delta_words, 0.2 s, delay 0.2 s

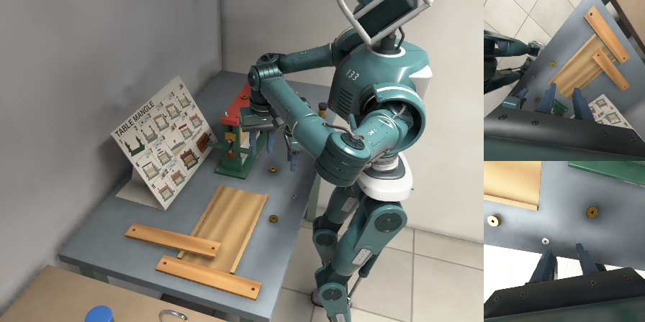R 166 851 1109, 0 100 1, -10 -1 100, 44. L 51 648 904, -1 100 1, -98 0 -19, 33. Base. Camera 952, 0 61 80, 100 0 0

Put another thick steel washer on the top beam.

R right 8 down 59 near 56 ccw 5 L right 22 up 2 near 62 tipaway 0
